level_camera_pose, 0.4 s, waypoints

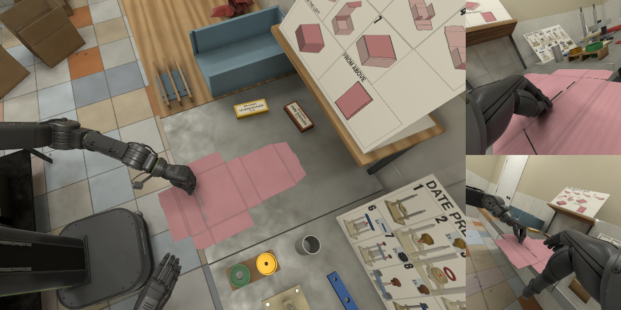R -209 724 -18, 2 81 58, 53 -50 68, 81, tips 13 -10 103, 18 89 104, 3 90 105, -11 90 102, -24 88 86. L -161 803 222, 33 86 -39, -94 35 -3, 0, tips 12 -46 100, 20 -39 105, 4 -38 103, -10 -41 101, -24 -44 92. Base. Camera 1641, -2 92 40, 100 2 0
R448681246502581558553450568081t500500500i500500500m500500500r500500500l500500500 L460701305533586461406535497000t500500500i500500500m500500500r500500500l500500500 B500500500

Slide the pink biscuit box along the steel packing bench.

R448681245502581558553450568081 L460702305533586461406534497000t500505502i498501500m500498501r500499500l500499500
